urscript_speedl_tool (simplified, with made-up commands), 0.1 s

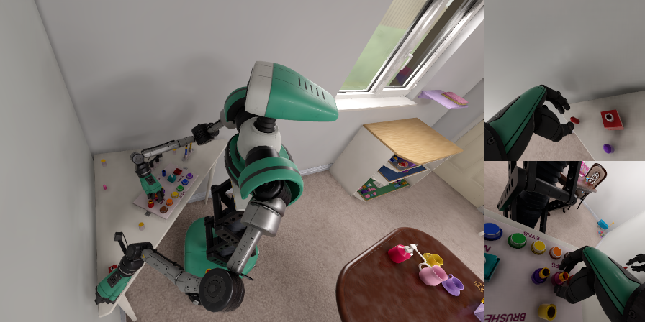R -213 981 637, 1 100 -1, 76 -1 -65, 31, tips 15 24 125, 24 70 126, 6 70 126, -10 41 64, -21 38 58. L -252 965 210, -4 100 -5, 65 6 76, 24, tips 15 -28 124, 24 -67 125, 7 -67 126, -10 -40 66, -22 -39 59. Base. Camera 1019, 16 70 70, 97 -23 0

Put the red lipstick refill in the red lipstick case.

right: speedl(in_tool([-0.001, 0.001, -0.060, 0.00, 0.00, 0.00]), a=5)
right: rq_move(171)
right: set_thumb([0.000, 0.000, 0.000])
right: set_index([0.000, 0.000, 0.000])
right: set_middle([0.000, 0.000, 0.000])
right: set_ring([0.000, 0.000, 0.000])
right: set_little([0.000, 0.000, 0.000])
left: speedl(in_tool([0.000, 0.002, 0.040, 0.00, 0.00, 0.00]), a=5)
left: rq_move(191)
left: set_thumb([0.000, 0.000, 0.000])
left: set_index([0.000, 0.000, 0.000])
left: set_middle([0.000, 0.000, 0.000])
left: set_ring([0.000, 0.000, 0.000])
left: set_little([0.000, 0.000, 0.000])
set_base([0.000, 0.000, 0.00])
